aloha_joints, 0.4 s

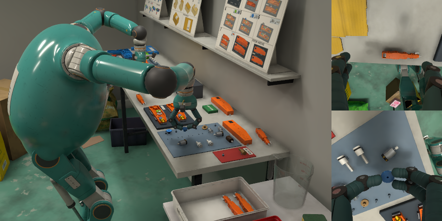R joints 78 80 -66 123 84 -80 -93, 411 -266 55, 0 0 -100, -91 42 0, 15, tips 0 -16 129, 12 16 131, -12 16 131. L joints 87 90 -70 132 -88 80 -26, 368 273 105, -1 0 -100, 0 -100 0, 126, tips 0 75 145, 12 -74 147, -12 -74 147. Torso joints 430. Base. Camera -22 -1415 661, 27 88 -39, 95 -30 -2
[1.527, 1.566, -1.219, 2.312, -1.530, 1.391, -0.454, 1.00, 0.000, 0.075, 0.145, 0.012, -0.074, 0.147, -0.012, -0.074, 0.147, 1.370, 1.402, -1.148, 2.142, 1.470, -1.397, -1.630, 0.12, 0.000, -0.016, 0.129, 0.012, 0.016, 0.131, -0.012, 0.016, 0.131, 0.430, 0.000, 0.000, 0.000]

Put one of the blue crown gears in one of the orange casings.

[1.525, 1.566, -1.219, 2.311, -1.531, 1.389, -0.455, 1.00, 0.000, 0.075, 0.145, 0.012, -0.074, 0.147, -0.012, -0.074, 0.147, 1.504, 1.082, -1.175, 2.035, 1.442, -1.514, -1.573, 0.00, 0.000, -0.013, 0.127, 0.012, 0.013, 0.129, -0.012, 0.013, 0.129, 0.431, 0.000, 0.000, 0.000]
